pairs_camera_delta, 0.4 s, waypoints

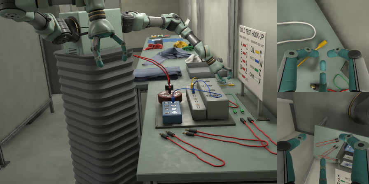R -109 -111 1049, 23 97 8, 43 -17 89, 100, tips 0 -58 147, 50 29 147, -50 29 146. L 561 -70 1853, 63 77 10, 74 -56 -36, 26, tips 0 21 132, 18 -10 133, -18 -10 133. Base. Camera 561, -8 -95 -29

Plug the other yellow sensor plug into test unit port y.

R: position x=+0 y=+0 z=+0 rotation rx=+0.4 ry=-0.4 rz=+0.2 grip=+1 thumb thumb_x=+0 thumb_y=+0 thumb_z=+0 index index_x=+0 index_y=+0 index_z=+0 middle middle_x=+0 middle_y=+0 middle_z=+0 | L: position x=+21 y=+7 z=+7 thumb thumb_x=+0 thumb_y=+0 thumb_z=+1 index index_x=+0 index_y=+0 index_z=+0 middle middle_x=+0 middle_y=+0 middle_z=+0 | base forward=+0 left=+0 turn_left=+0.0
